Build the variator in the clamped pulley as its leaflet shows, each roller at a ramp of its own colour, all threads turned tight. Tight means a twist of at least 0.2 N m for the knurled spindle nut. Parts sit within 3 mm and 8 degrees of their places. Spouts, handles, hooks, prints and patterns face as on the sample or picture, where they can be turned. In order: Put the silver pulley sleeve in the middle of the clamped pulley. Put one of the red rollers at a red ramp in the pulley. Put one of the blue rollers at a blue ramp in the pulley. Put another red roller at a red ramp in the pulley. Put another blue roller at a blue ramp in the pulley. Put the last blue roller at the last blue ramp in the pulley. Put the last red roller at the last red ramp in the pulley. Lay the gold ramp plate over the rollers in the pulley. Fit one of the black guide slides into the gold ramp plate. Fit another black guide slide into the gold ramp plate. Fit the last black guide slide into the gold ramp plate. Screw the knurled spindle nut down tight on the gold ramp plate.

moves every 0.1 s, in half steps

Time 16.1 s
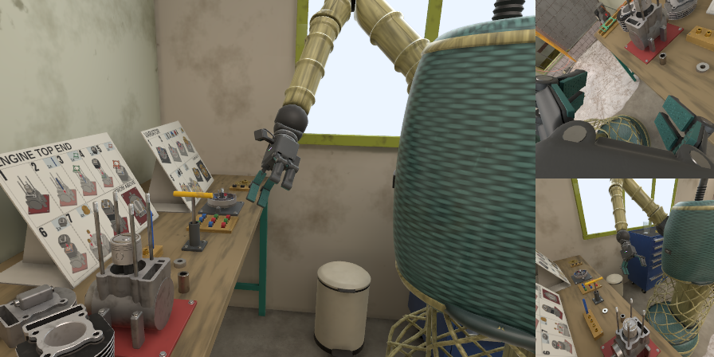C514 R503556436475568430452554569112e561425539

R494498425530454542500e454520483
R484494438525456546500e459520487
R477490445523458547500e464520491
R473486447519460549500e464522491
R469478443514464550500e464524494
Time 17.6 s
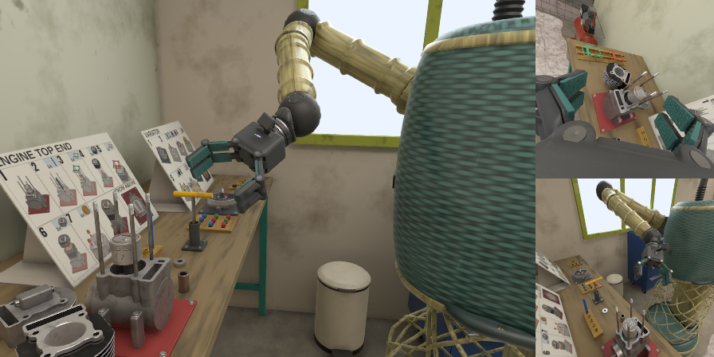C514 R478539394432549446428470563112e525456532

R485502509485536490500e466566503
R490506512486534489500e470564502
R493506515488534490500e472562500
R495506516490534490500e472562500
R498506519492532491500e475556495
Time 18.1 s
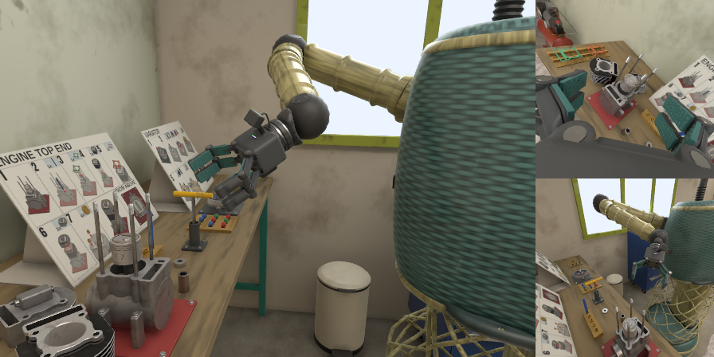C514 R475539398422551464451485586112e517473533

R499508520492530491500e478552495
R502508520493528489500e481550495
R504508521495526491500e483550496
R505508522495526491500e484552495
R508508522496526492500e484546495
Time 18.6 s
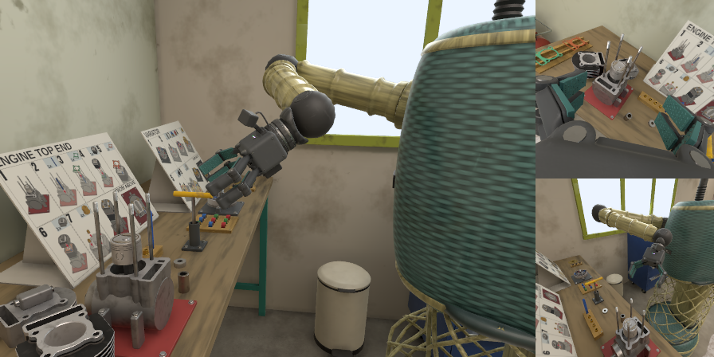C514 R476541404420556481474495597112e512487532

R509508520496522492500e488544493
R509506520498520493500e491536495
R509506520498520493500e491534495
R509506518498518493500e491536495
R509504518499516494500e492534494
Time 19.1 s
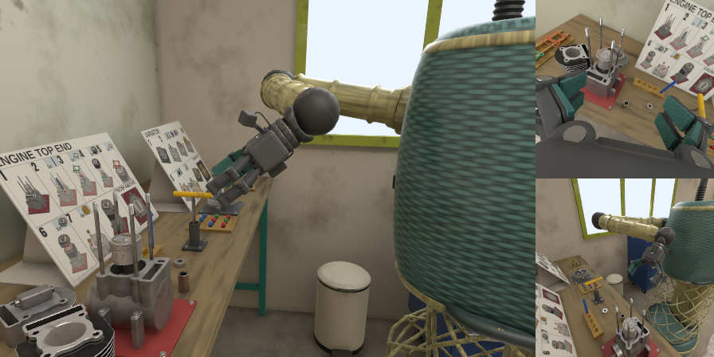C514 R479543409422562495493500600112e510498531

R510504516499516494500e493530496
R509504515499514494500e495522493
R508504512499512494500e495520496
R507502511501510496500e495518496
R505502509501508496500e497516495
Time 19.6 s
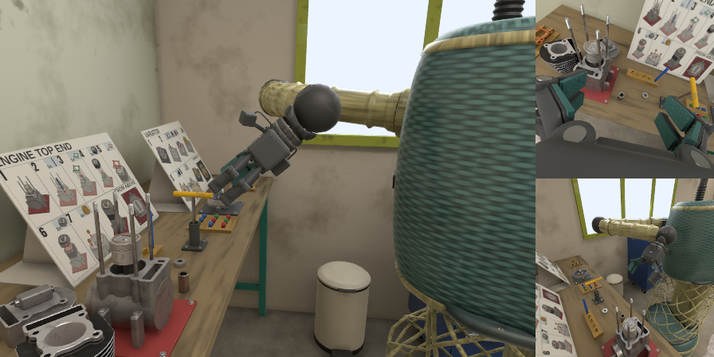C514 R481544414425566504505500600112e509504530

R505504507500506497500e498514496
R503502505501504498500e498508496
R503500503501504498500e497506497
R502498501e498506496
R502500501e500504497
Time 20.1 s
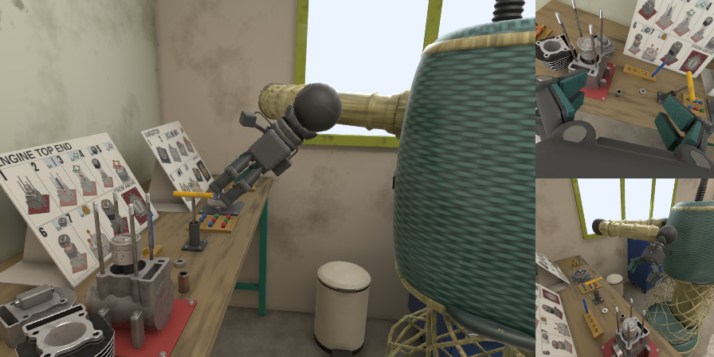C514 R482545415426567507510500600112e508507530

Re500500503
R500500500
hold
hold
R494498501e502486504
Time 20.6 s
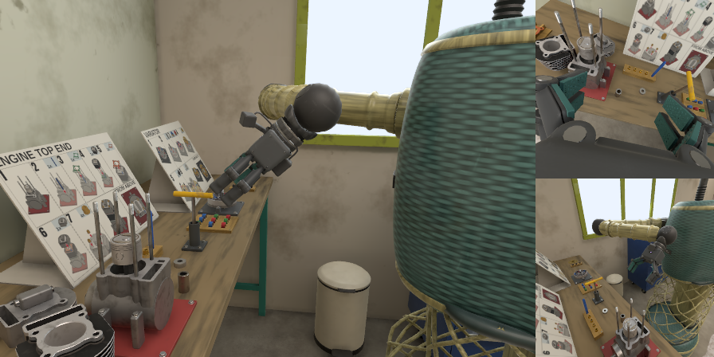C514 R482545415426567507510500600112e508507530

R487496500500500500460e503470505
R467496502500500500460e509444508
R449504505500500500460e512444510
R430520507499502502460e508480509
R418544508499502502469e502520510
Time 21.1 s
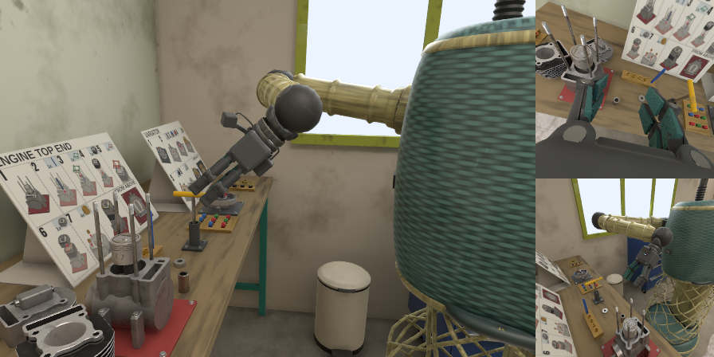C514 R471546416426567508510500599056e510497531

R426574509e498546506
R442594507e496558505
R466600503e494564501
R486596501e495566496
R497574500
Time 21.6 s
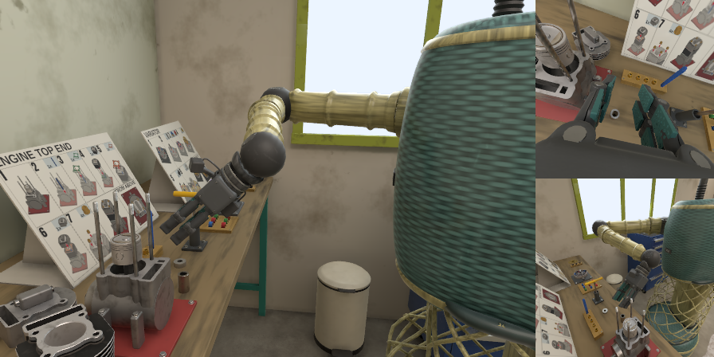C514 R457567418426567508511500599040e509511531

R501552498
R501520498
hold
R500500500
hold
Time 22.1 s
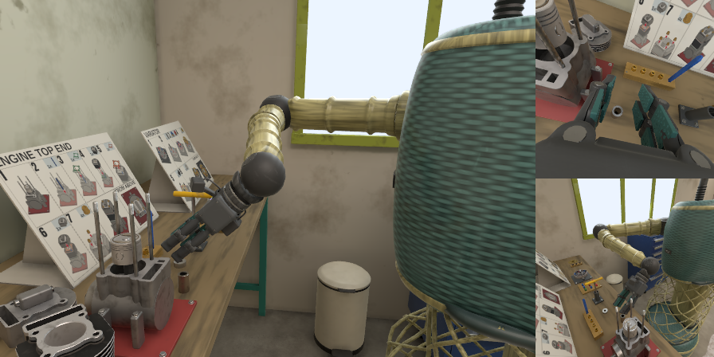C514 R457576418426567508510500599040e509516531

R500500500
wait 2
R500504500
R500512500
R501522498
R501528498
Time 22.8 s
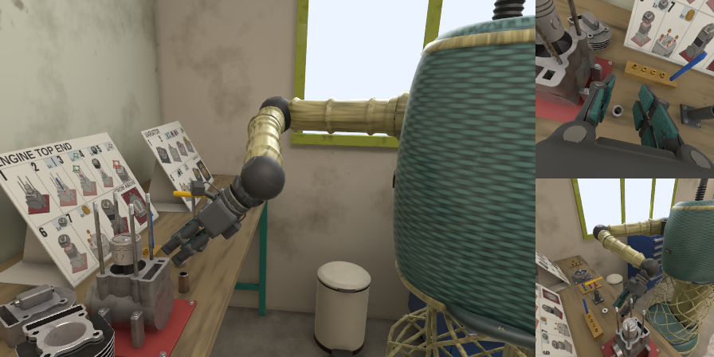C514 R457579418426567508510500599040e509518531

R502534501
R502534501
R501530498
R501524498
R500514500
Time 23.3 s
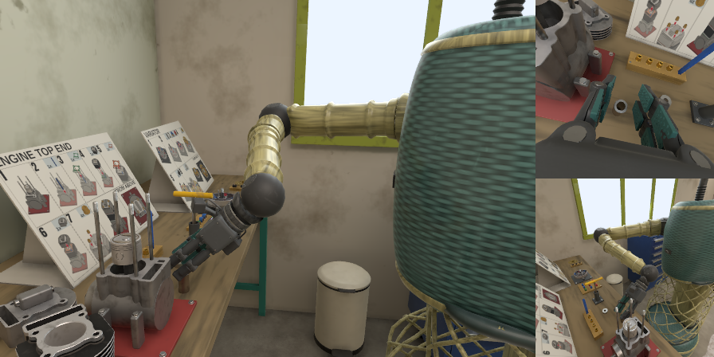C514 R458587418426567508511500599040e508523530

R500506500500500500476
hold
hold
hold
R500498500
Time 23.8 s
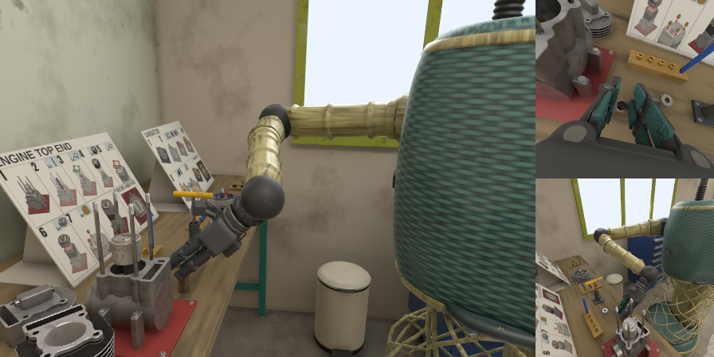C514 R457588418426567508511500599023e508523530

R500486500
R501468498500500500490
R501440498
R500414500
R499396502
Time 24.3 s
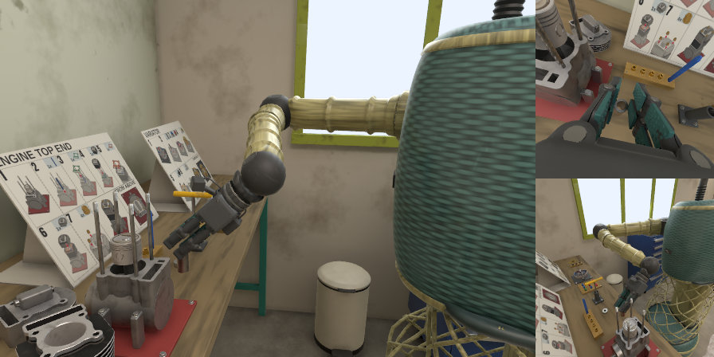C514 R458573418426567508510500599023e509516531

R501388506
R502386517
R501388534
R499396558
R500410580500502500500
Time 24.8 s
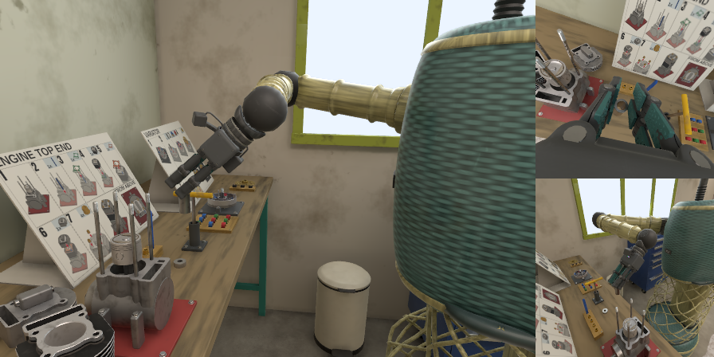C514 R458543428426567508511500599023e515497540

R500436598e573472585
R500462611e583494594
R502486618500502500500
R501496619
R502500618500502500500
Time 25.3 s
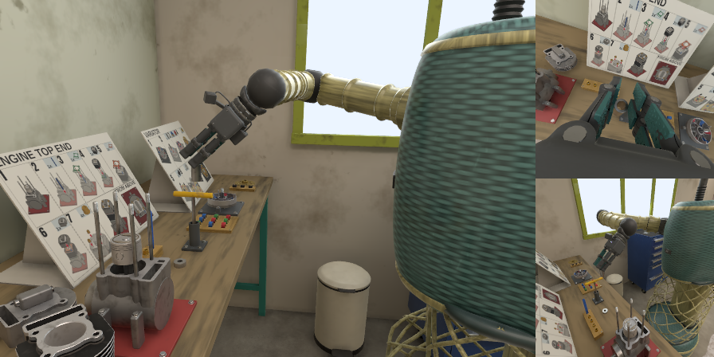C514 R458536458426567509512500599023e539494564

R502500618500504500500
R502500618e601518569
R502498618e605522565
R502500618500502500500
R502500618500504500500
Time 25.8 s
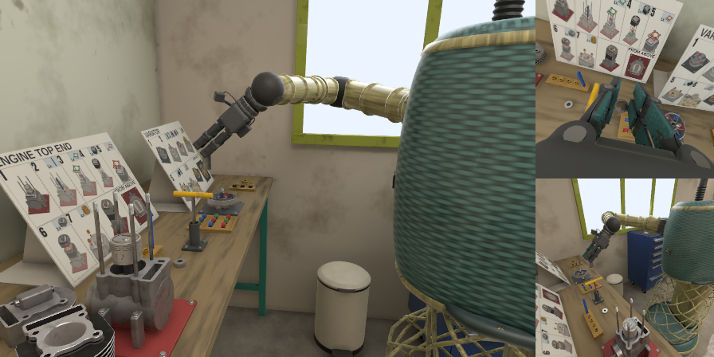C514 R459537491426567510514500599023e567498582

R500500617
R502498618502502501500e597516536
R503498616e592516529
R503500616500502500500e585516523
R500500617500504500500
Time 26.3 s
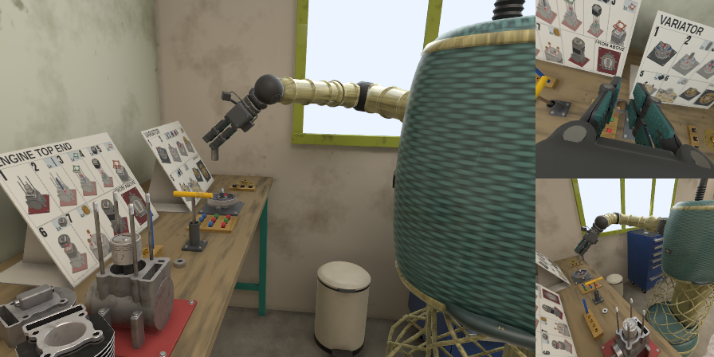C514 R460537524427567512516500599023e593502591

R502504615
R502520608
R503540595500502500500
R500566572e539530506
R501586552e527536504
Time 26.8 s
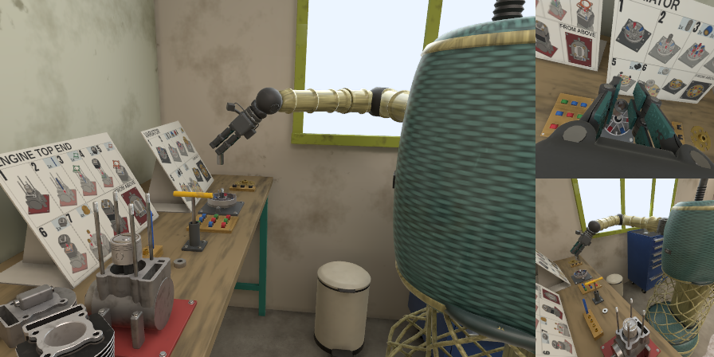C514 R461548549427567513518500598023e610507594

R502592530e512538502
R500586513
R500568500
R500540497
R503516497
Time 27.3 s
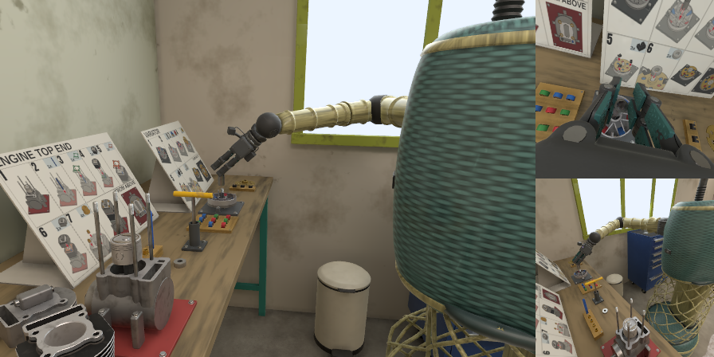C514 R461566552427567513518500598023e611514594

R501504498
R500500497
R498500496
hold
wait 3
R502498501
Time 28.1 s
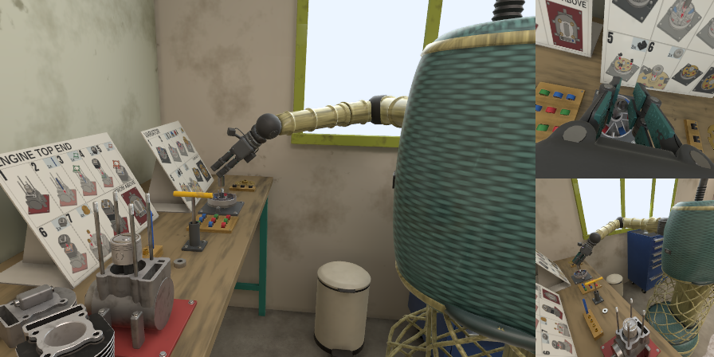C514 R460566552427567513518500598023e611514594

R501498498
hold
R500498497
hold
hold
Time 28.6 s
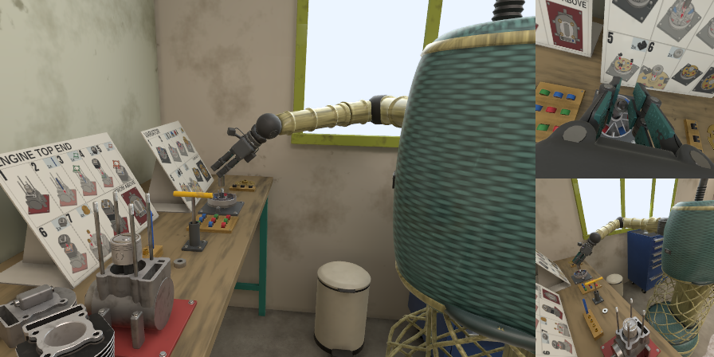C514 R461566552427567513518500598023e611514594

Re503510500
Re503520500
Re501530498
Re501530498
Re501526498
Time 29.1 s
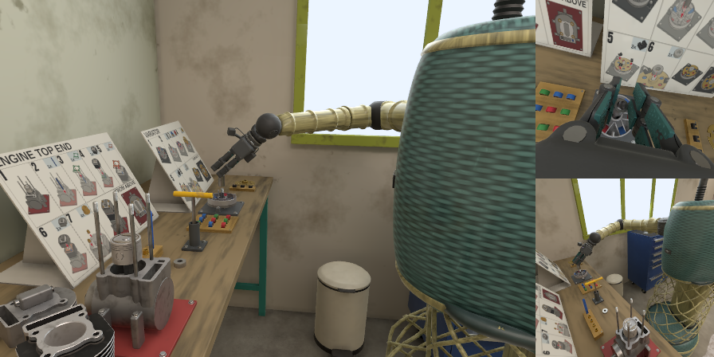C514 R461566552427567513518500598023e611520594

Re506530499
Re504532498
Re504532498
Re504530498
Re503532497
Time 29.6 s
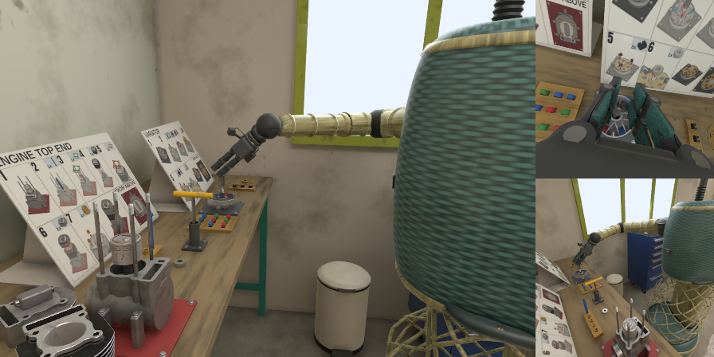C514 R461566552427567513518500598023e612528594

Re503530497
Re501530496
hold
hold
hold
hold
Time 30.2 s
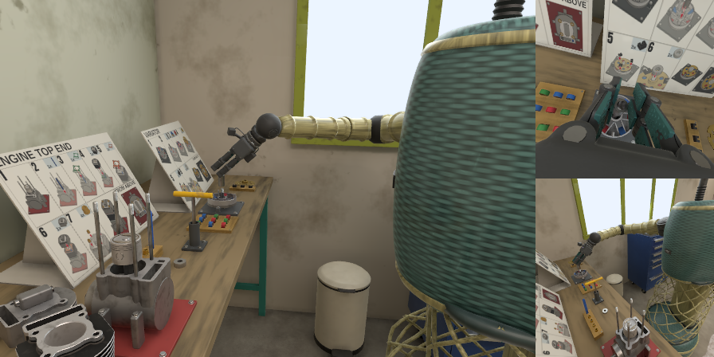C514 R461566552427567513518500598023e612533593

R501502498
R503504500
R503504503
R503504503500500503500
R502506501
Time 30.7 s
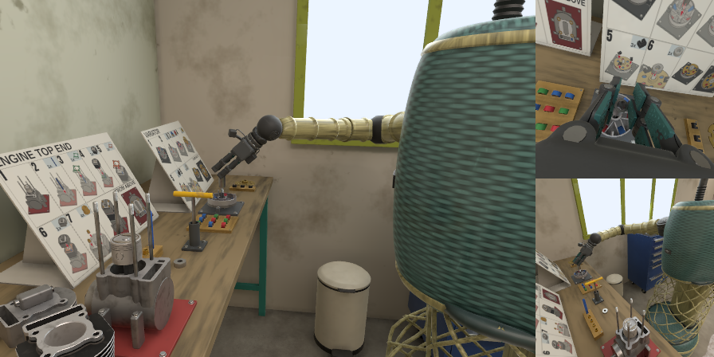C514 R461568552426566513518500598023e613534593

R500508500
R498508499
R500508497
R501508498
R501508498
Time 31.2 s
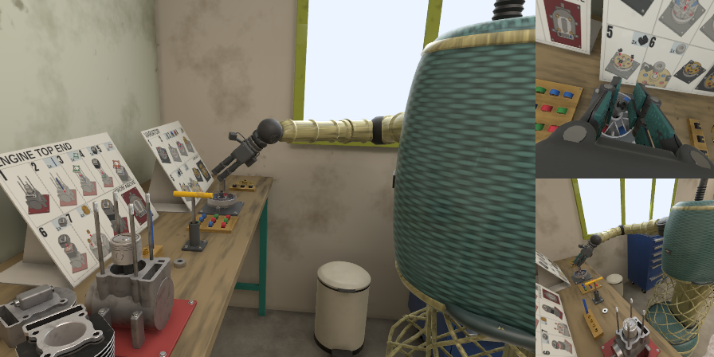C514 R461570552426566513518500598023e614534593

R500508500
R498508499e497510497
R500508497
R501508498
R500506500
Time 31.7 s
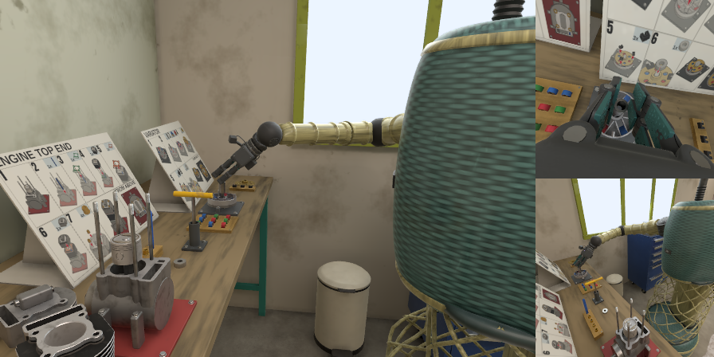C514 R461573552426566513518500598023e614536593

R500508500
R500510497
R500510497
R501510498
R500510500
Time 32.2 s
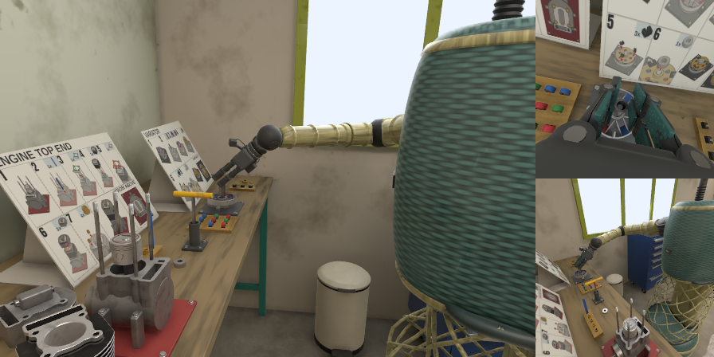C514 R461575552426566513518500598023e614537592

R500510500
R501512498
R501512498
R498510499
R498510499
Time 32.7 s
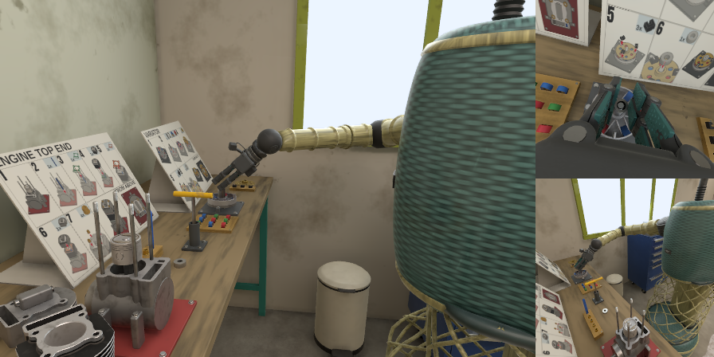C514 R461579553426566513518500598023e614538592

R501510498
R501508498
R500508497
R498510499
R500510500
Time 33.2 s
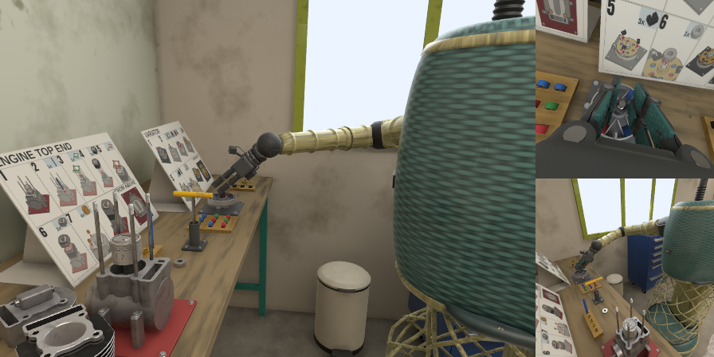C514 R461582552426566513518500598023e614539592

R501510498
R501510498
R500510500
R500510500
R501508498
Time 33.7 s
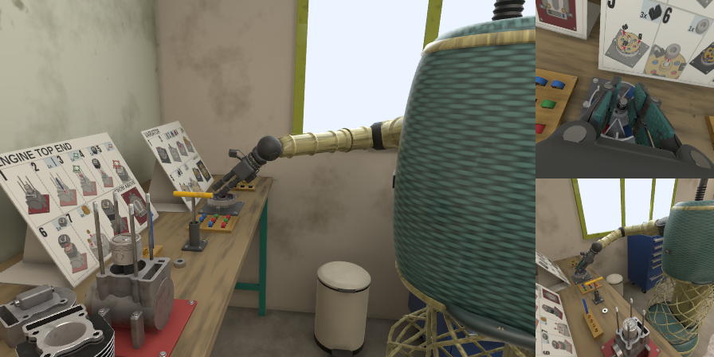C514 R461585552426566513518500598023e614540592

R501506498
R498506499e497510497
R498506499
R500498500
hold
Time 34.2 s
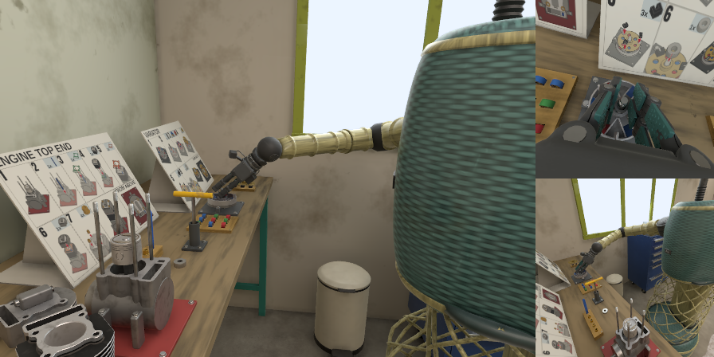C514 R461585552426566513518500598023e614541592

hold
hold
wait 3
R498498499500500500510
R498498499500500500507
hold
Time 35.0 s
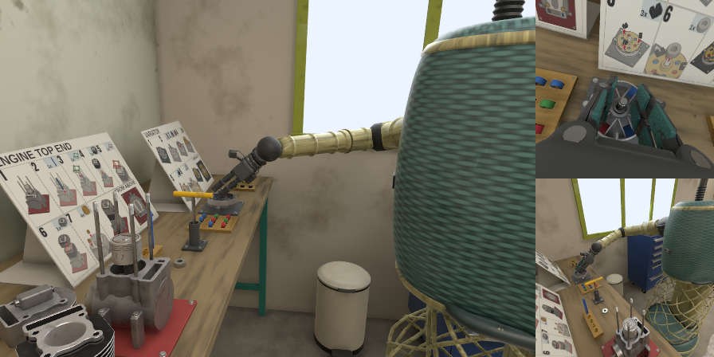C514 R461585553426566513518500598033e614541592

R501500498
R501498498
R501490498
R500478497
R500462497
